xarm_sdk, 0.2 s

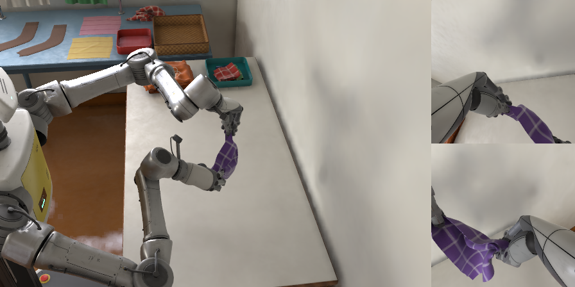R 668 19 245, 50 55 -67, 73 -68 -1, 0, tips 17 42 134, 27 55 136, 6 56 135, -11 56 131. L 714 106 354, -2 2 -100, -81 -58 0, 0, tips 18 -48 135, 28 -56 136, 6 -56 136, -11 -51 131. Base. Camera 498 -952 1288, 12 73 -68, 99 -14 2
right.set_servo_cartesian([667.8, 18.6, 244.7, -179.5, -48.1, 46.8])
right.set_gripper_position(0)
right.move_thumb(17.2, 42.4, 134.3)
right.move_index(27.1, 55.5, 136.0)
right.move_middle(6.4, 55.5, 135.4)
right.move_ring(-11.2, 55.7, 131.5)
left.set_servo_cartesian([714.2, 105.8, 354.5, 179.9, 1.6, -54.4])
left.set_gripper_position(0)
left.move_thumb(18.1, -48.1, 134.9)
left.move_index(28.2, -56.1, 136.3)
left.move_middle(6.3, -55.6, 136.4)
left.move_ring(-11.4, -51.0, 131.0)
base.move(0.0, 0.0, 0.0)

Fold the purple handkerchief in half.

right.set_gripper_position(223)
right.move_thumb(14.2, 25.4, 133.3)
right.move_index(26.1, 72.5, 135.0)
right.move_middle(6.4, 70.5, 134.4)
right.move_ring(-11.2, 71.7, 131.5)
left.set_servo_cartesian([714.2, 105.7, 354.6, 179.9, 1.6, -54.5])
left.move_thumb(20.9, -72.9, 124.4)
left.move_index(21.5, -39.8, 129.2)
left.move_middle(5.7, -45.7, 131.2)
